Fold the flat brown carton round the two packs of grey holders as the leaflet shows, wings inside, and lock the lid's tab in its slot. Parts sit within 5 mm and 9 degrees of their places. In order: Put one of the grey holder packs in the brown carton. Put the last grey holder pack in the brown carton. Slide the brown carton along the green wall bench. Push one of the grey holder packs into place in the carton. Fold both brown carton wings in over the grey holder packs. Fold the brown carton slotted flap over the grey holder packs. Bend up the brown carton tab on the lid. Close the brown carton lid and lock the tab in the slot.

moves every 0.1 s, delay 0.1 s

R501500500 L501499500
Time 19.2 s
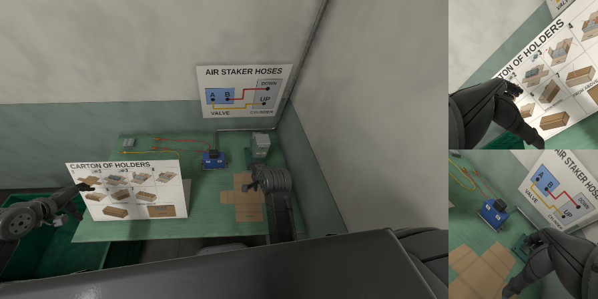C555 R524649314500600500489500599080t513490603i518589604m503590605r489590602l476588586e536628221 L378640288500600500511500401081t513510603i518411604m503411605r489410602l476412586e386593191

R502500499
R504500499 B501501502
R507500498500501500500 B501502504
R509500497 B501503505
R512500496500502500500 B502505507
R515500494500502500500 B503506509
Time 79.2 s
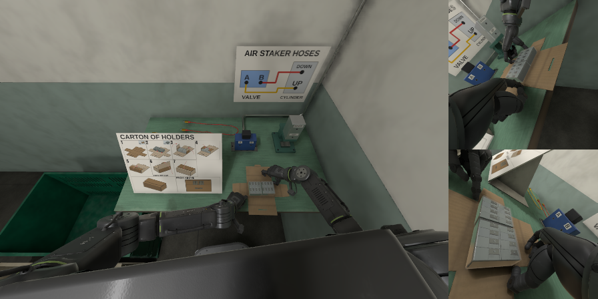C555 R552689330491599507421488561024t519514591i514565592m506536562r492534556l482533550e583621246 L510687297503600505440506420000t528434579i526405601m504466554r492468549l482468546e425621261

Rt497500500 L496494495i499503501
R501496500t494499500 Li498504502
Rt494498500
Rt496499500
hold
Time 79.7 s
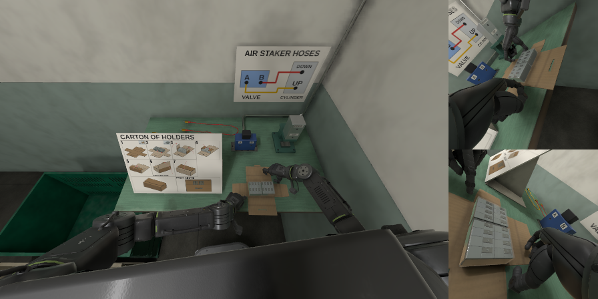C555 R553687331490599507422488561024t515514591i513565592m506536562r492534556l482533550e584620247 L509685296503600504440505420000t528434579i525407602m504466554r492468549l482468546e423620262

hold
hold
R498499499
hold
R498499499
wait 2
R501488497500496500500 L497490500500499500500
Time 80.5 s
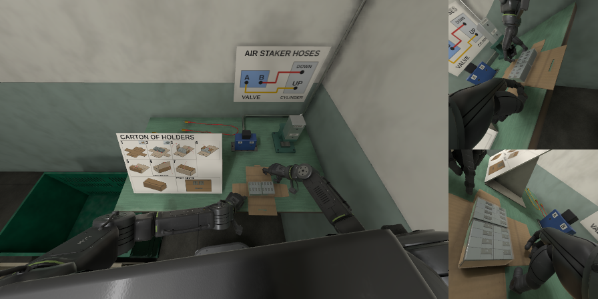C555 R553686331490599507422488561024t513514591i513565592m506536562r492534556l482533550e584620247 L509685296503600504440505420000t528434579i524408602m504466554r492468549l482468546e423620262

R505478495500491500500 L494481502501498500500
R511475491500485499500 L487477505501497499500
R517479488499481499500 L481481508501495499500
R523487484499477499500 L476489511501494499500
R526495482499476499500 L473497512501494499500
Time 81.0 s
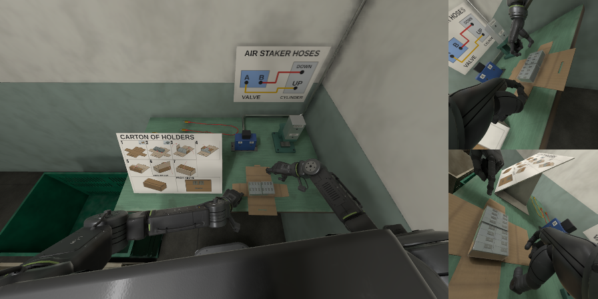C555 R557679328490599506412489547024t513514591i514565592m506536562r492534556l482533550e589617247 L505679298503600505444506418000t528434579i524408602m504466554r492468549l482468546e419619262

R527504482499475499500 L473505512501495499500e483495497
R525511483499476499500 L474511511502495499500e487496496
R519517486499478499500 L479516509502495500500
R513518490500481499500e498496521 L485518505501495500500
R507517494500487499500e498497517 L492516503
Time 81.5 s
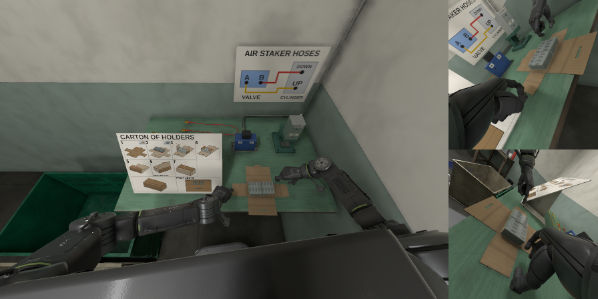C555 R567684321490600501401490513024t513514591i514565592m506536562r492534556l482533550e593613253 L495683303504600507451508413000t528434579i524408602m504466554r492468549l482468546e412617260

R504512496 L496512501
R501507498 L498507499
hold
hold
hold
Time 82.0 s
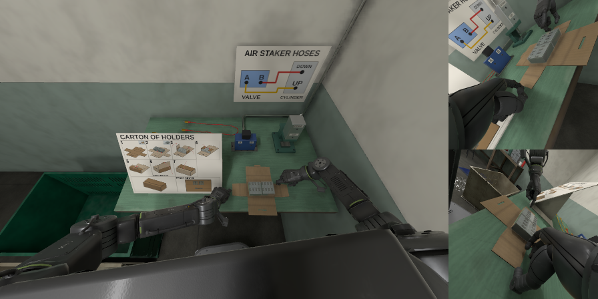C555 R568687320491600501401491507024t513514591i514565592m506536562r492534556l482533550e593612256 L494686304504600507452508413000t528434579i524408602m504466554r492468549l482468546e413618259

hold
R496492503500508499500 L505499499
R492485506500515498500 L510498499
R487481508500521498500 L514499499
R482483507500524498500 L515501499
R479487505499525498500 L511504499
